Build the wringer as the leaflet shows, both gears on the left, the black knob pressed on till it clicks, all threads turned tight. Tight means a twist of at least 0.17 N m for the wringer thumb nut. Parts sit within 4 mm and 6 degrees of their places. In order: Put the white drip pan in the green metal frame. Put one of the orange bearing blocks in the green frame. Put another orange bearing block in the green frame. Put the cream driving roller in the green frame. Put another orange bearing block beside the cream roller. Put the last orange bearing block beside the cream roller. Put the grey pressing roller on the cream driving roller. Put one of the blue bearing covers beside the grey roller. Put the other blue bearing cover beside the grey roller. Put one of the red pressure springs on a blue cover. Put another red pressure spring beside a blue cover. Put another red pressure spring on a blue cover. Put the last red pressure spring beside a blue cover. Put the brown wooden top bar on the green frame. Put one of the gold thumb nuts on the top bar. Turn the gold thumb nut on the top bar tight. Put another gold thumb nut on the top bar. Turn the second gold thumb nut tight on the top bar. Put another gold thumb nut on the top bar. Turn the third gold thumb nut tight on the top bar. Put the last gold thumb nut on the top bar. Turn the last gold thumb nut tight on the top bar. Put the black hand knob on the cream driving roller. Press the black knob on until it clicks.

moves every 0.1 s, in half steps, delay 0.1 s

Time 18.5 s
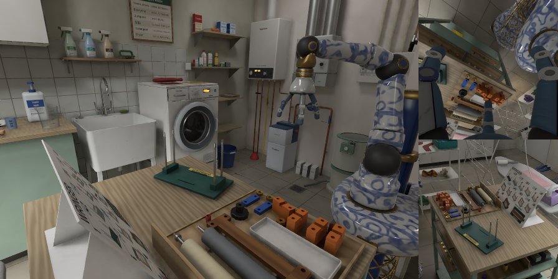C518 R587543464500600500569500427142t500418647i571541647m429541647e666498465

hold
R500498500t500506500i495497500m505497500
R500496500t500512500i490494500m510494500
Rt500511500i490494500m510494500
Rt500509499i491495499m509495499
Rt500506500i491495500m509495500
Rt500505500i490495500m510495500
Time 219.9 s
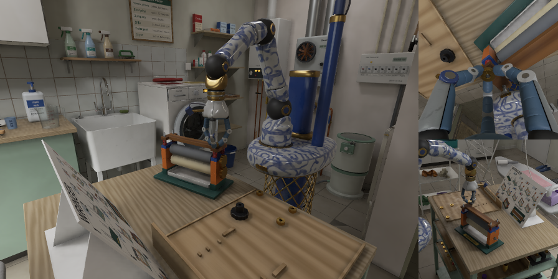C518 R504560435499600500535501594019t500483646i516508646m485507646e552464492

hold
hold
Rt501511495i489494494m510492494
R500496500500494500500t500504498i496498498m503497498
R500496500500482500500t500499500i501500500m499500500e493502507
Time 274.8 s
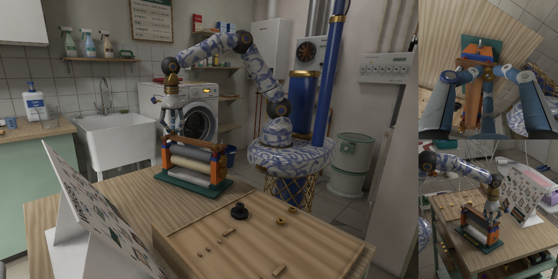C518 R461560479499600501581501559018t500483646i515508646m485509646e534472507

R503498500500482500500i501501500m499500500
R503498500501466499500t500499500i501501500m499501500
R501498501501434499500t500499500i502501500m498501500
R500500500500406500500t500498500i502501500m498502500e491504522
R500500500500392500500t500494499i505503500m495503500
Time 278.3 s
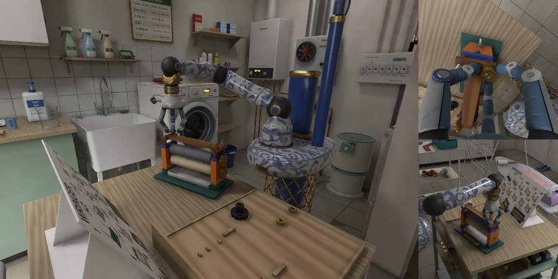C518 R462560479499600501575500566035t500474646i522513646m478513647e512506541

hold
Rt500502500i498499500m502499500
R501500501500502500500t500504500i496498500m504497500
R500500503500506500500t500504500
R500500500500512500500t500504500i496498500m504497500
R499500499500528500500t500504500i496498500m505498500
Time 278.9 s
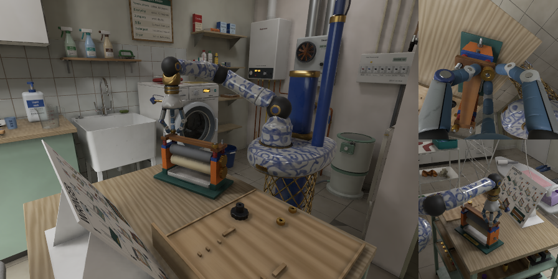C518 R462560479499600501577500564027t500478646i519511646m481511647e512505541

R500498500500548500500t500504500i496498500m505498500e501492496
R500498500500578500500t500504500i496497500m505498500
R500500500500604500500t500501499i499499499m502499499
R500500500500616500500t500505497i493496496m507494495e513470488
R499500499500618500500t500510495i487493493m512490492
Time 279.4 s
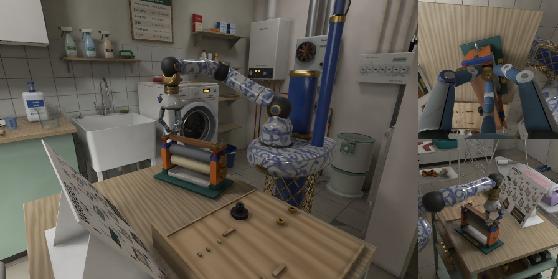C518 R462560479499600502600501502021t500481647i516509647m485510647e515500539

R499498499500618500500t500513494i484492491m515488490e513470485
R500498500500620500500
R499498501500620500500e514470483
R499498501501618501500i486492492m513488491
R499498501501620501500e516470479
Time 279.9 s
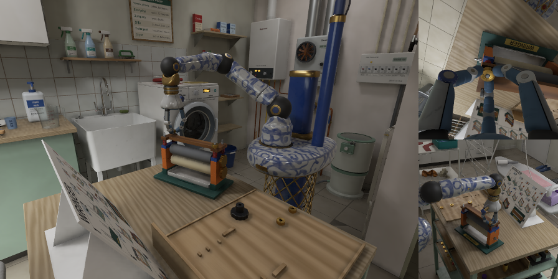C518 R461561479500600502547502412018t500482646i514509646m487510646e519491534

R499498501500620500500
R499498501499618501500
R499498501499618501500e517472478
R500498503500620500500
R500498503500618500500e516476476
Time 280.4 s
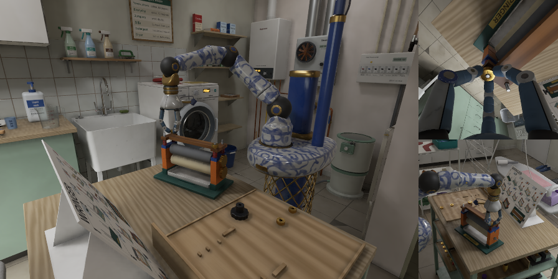C518 R461561479500600501442501419018t500482646i514509646m487509646e523484528

R500496503500618500500m512487492
R500498503500618500500
R500498503501618501500e516480473
R503498503501618501500
R503498503500618500500
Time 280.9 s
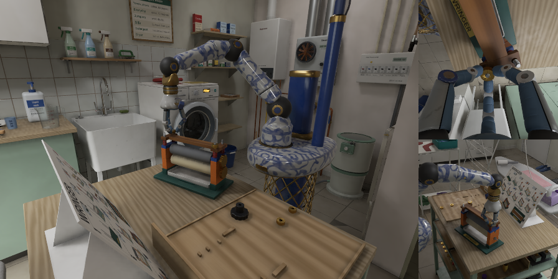C518 R461561479500600501401500515018t500482646i514508646m486508646e527478521

R501498501500620500500e515484475
R501498501500620500500
R501498501500618500500
R503498500501618501500e513486476
R503498500501620501500
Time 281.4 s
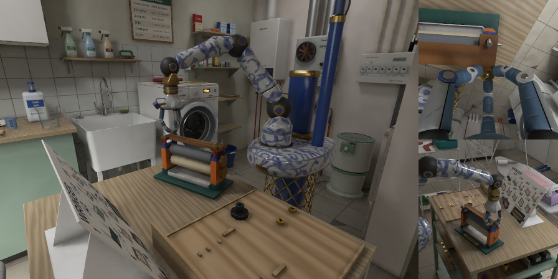C518 R461560479500600501469499595018t500481646i514508645m486508646e531474514

R503498500500618500500
R501496499500616500500i488492493
R501498499501612501500e509494480
R501496499501600501500
R499496499500562500500
